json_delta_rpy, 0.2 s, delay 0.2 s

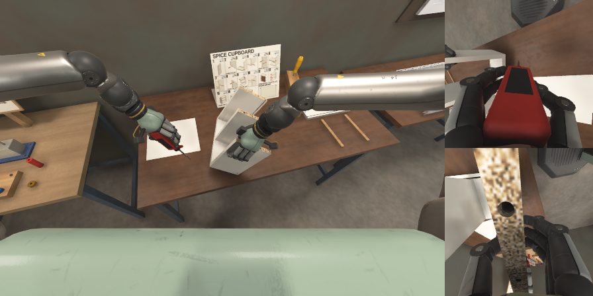R 449 -50 209, 5 45 -89, -99 11 -1, 9, tips 0 -13 144, 23 13 146, 0 14 146, -23 14 146. L 478 196 235, -6 -41 -91, 10 91 -41, 35, tips 0 24 144, 23 -28 147, 0 -28 147, -23 12 137. Base. Head 0 57. Camera 127 0 736, 54 0 -84, 0 -100 0

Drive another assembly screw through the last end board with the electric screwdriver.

{"right": {"position": {"x": 3.6, "y": 33.7, "z": -13.2}, "rotation": {"roll": -9.2, "pitch": 1.2, "yaw": -0.2}, "grip": 0.00}, "left": {"position": {"x": 0.1, "y": 0.7, "z": -0.1}, "grip": 0.16}}
